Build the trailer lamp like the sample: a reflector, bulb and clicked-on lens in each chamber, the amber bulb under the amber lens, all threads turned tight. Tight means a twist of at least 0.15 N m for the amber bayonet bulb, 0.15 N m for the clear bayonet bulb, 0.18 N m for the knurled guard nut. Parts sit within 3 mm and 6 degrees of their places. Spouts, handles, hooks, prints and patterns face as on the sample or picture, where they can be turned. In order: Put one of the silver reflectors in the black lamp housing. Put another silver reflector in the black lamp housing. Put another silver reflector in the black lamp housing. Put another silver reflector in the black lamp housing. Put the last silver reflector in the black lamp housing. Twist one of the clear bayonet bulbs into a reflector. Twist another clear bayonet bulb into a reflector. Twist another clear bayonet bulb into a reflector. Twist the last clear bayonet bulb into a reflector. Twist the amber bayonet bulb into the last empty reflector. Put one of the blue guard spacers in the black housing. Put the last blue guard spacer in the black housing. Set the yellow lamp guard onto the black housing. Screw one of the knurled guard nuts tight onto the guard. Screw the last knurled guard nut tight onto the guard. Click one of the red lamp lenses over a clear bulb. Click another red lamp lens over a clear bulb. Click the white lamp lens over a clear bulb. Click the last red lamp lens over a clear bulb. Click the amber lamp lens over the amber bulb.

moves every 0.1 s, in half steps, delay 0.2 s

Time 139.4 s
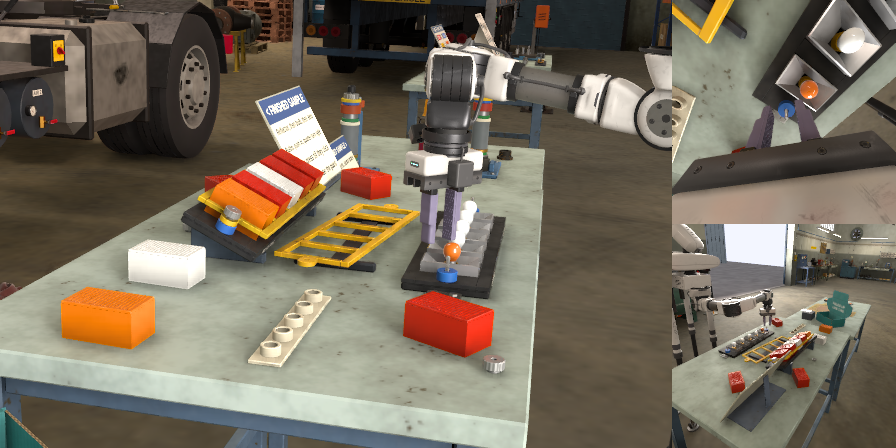C515 R536591575500600501580500560031e557536662

R444502582500476500500e530520552
R444504582500476500500e529518546
R444506582500476502500
R444504582500474502500
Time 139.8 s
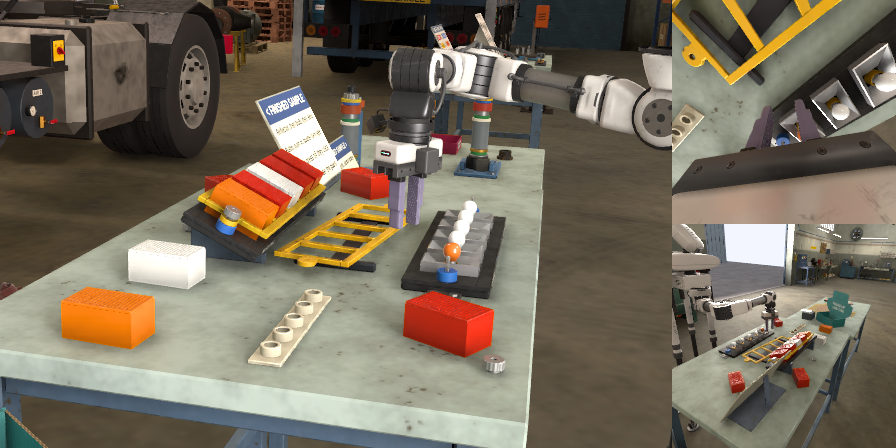C515 R527590591500600501568499574031e563539674

R446504580500472500500
R451504573500474500500
R458504564500478500500
R468502547500484500500
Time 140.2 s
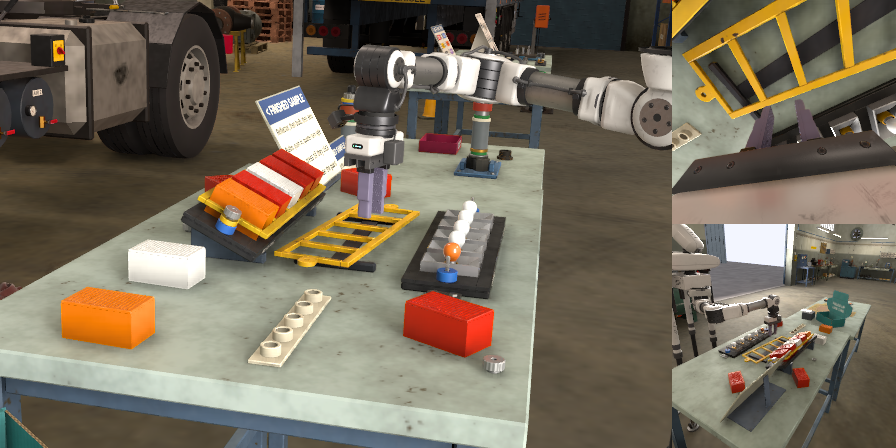C515 R513592611500600500550500587031e569541681

R478502530500490502500
R490502515
hold
hold
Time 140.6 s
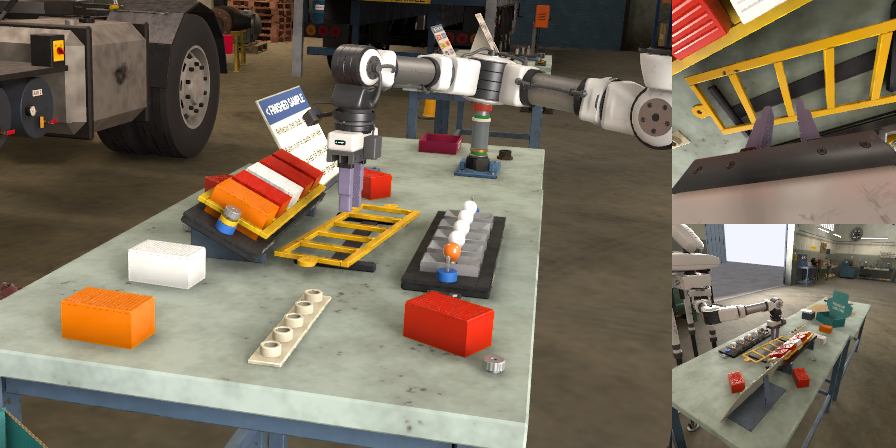C515 R506592621500600499539501592031e571541684

hold
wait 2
R498498498
hold
hold
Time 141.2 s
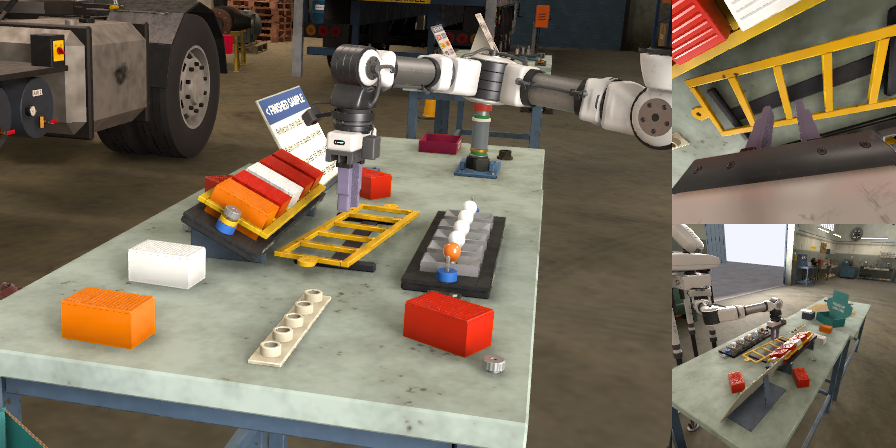C515 R506592622500600500538501592031e571541684

hold
R500512500502498498500
R500526502
R500532502502500498500
R500532502
